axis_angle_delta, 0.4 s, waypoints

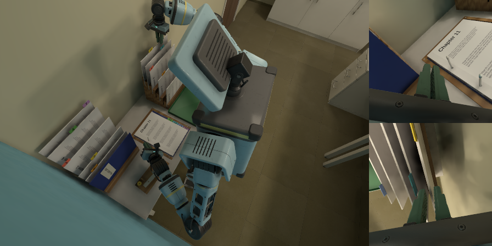R 552 -374 373, 1 0 -100, 100 -9 2, 14. L 372 194 119, 74 -51 -44, -67 -48 -57, 4. Base. Camera 61 497 1126, 14 -46 -87, -92 -39 6

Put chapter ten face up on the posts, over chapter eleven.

right position: 0.1 1.0 -3.1; rotation: 0.36 0.93 -0.08 0.5
left position: 0.0 0.0 0.0; gripper: 0.7
base: 0.0 0.0 0.0
